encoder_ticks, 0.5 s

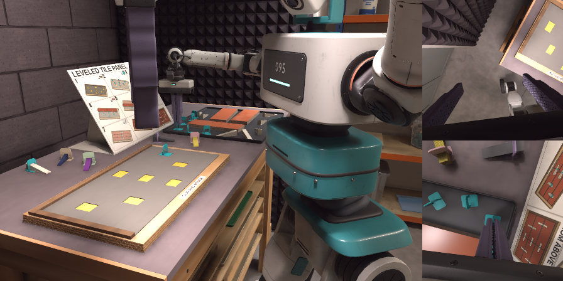R joints 113 104 -106 95 -95 98 -68, 289 -611 938, 0 0 -100, 86 -51 0, 3. L joints 139 41 -116 82 124 -104 37, 458 267 1192, 0 0 -100, 0 -100 0, 128. Torso joints 363. Base. Camera 475 686 1277, -23 -92 -31, -97 24 -1
3335,3234,846,3130,966,3158,1275,3,3635,2509,727,2983,3464,870,2472,128,363,0,0,2048

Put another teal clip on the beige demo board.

3343,3221,913,3123,974,3231,1275,0,3635,2509,727,2983,3464,870,2472,128,363,0,0,2048
